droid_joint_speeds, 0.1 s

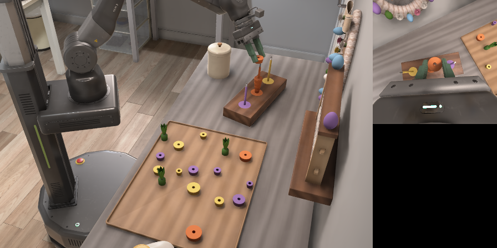R joints -2 42 79 -42 46 -99, 698 -127 219, 35 -46 -82, -79 -61 1, 35. Torso joints 412. Base. Camera 229 -1293 934, 13 76 -64, 98 -18 -1

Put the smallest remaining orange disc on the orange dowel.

[-0.05, 0.13, -0.02, -0.08, -0.11, 0.04, 1.00, 0.000, 0.000, 0.000, 0.00]
